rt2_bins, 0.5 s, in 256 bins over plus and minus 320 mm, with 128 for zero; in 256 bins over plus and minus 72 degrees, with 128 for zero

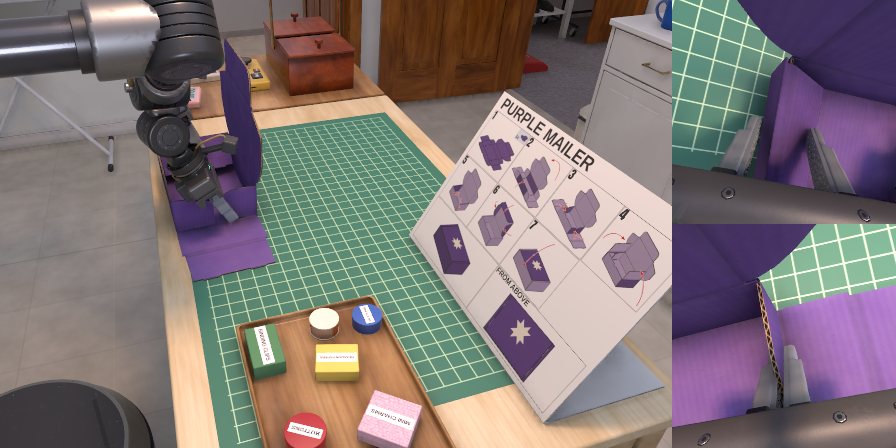R 529 -146 18, 43 -9 -90, -19 -98 1, 2. L 552 73 56, 33 -24 -91, -20 -96 18, 46. Base. Camera 260 -1010 624, 41 70 -58, 86 -50 0

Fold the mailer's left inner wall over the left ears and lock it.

0 128 128 128 128 128 128 255 130 128 117 142 119 131 213 128 128 128
